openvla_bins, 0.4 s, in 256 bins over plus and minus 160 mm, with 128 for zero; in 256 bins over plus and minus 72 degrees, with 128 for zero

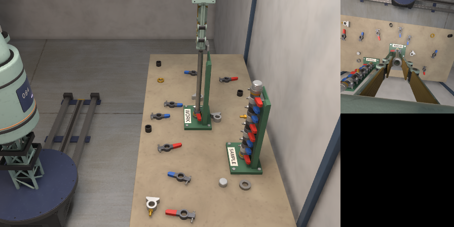R 116 -279 1277, 1 78 63, 3 -63 78, 35. Base. Camera 977, -1 -78 -63

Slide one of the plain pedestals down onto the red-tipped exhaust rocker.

128 144 141 128 128 128 43 128 128 128
